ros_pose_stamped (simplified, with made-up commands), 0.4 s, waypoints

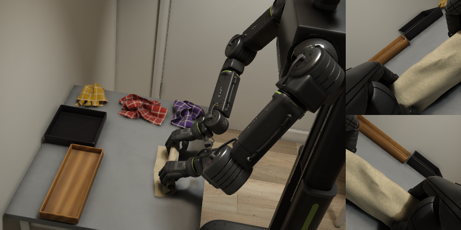R 384 -29 25, 21 12 -97, 98 1 21, 10, tips 12 25 104, 18 48 105, 4 46 104, -11 46 102, -24 44 91. L 382 95 24, 21 -12 -97, -98 0 -22, 12, tips 13 -23 104, 18 -49 105, 3 -48 104, -10 -47 103, -23 -45 92. Base. Camera 336 1093 1111, 5 -78 -63, -98 -15 11
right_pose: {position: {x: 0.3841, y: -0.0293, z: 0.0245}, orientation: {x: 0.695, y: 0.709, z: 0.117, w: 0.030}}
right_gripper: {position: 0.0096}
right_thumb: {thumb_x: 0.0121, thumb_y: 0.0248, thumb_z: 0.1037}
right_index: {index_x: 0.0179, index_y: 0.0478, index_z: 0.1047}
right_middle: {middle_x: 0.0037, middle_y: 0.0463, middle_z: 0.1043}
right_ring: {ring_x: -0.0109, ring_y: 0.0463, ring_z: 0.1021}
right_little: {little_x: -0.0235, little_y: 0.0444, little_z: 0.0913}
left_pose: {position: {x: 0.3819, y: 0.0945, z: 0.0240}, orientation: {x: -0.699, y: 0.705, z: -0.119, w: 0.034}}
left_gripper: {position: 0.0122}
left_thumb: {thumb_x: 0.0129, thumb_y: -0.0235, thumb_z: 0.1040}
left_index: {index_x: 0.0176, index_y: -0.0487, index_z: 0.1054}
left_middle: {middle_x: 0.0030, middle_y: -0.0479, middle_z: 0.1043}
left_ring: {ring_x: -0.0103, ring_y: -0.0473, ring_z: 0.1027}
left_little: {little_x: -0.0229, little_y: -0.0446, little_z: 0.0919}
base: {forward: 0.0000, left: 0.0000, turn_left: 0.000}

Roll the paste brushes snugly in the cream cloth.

right_pose: {position: {x: 0.3859, y: -0.0295, z: 0.0253}, orientation: {x: 0.704, y: 0.707, z: 0.021, w: -0.069}}
right_gripper: {position: 0.0002}
right_thumb: {thumb_x: 0.0135, thumb_y: 0.0353, thumb_z: 0.1012}
right_index: {index_x: 0.0177, index_y: 0.0417, index_z: 0.1027}
right_middle: {middle_x: 0.0040, middle_y: 0.0446, middle_z: 0.1042}
right_ring: {ring_x: -0.0106, ring_y: 0.0445, ring_z: 0.1014}
right_little: {little_x: -0.0233, little_y: 0.0443, little_z: 0.0912}
left_pose: {position: {x: 0.3835, y: 0.0944, z: 0.0255}, orientation: {x: -0.708, y: 0.703, z: -0.025, w: -0.063}}
left_gripper: {position: 0.0000}
left_thumb: {thumb_x: 0.0137, thumb_y: -0.0355, thumb_z: 0.1008}
left_index: {index_x: 0.0177, index_y: -0.0421, index_z: 0.1031}
left_middle: {middle_x: 0.0032, middle_y: -0.0455, middle_z: 0.1033}
left_ring: {ring_x: -0.0098, ring_y: -0.0434, ring_z: 0.1015}
left_little: {little_x: -0.0228, little_y: -0.0446, little_z: 0.0919}
base: {forward: 0.0000, left: 0.0001, turn_left: 0.000}
